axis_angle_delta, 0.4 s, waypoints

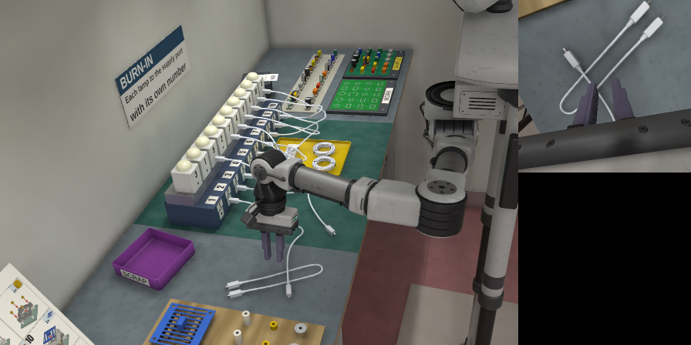R 601 338 64, 0 20 -98, 100 -4 0, 20. Base. Camera 209 1192 926, 35 -75 -56, -93 -34 -13

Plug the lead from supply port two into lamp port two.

position: -4.6 5.5 0.0; rotation: -0.06 -0.01 1.00 21.7
base: 0.0 0.0 0.0
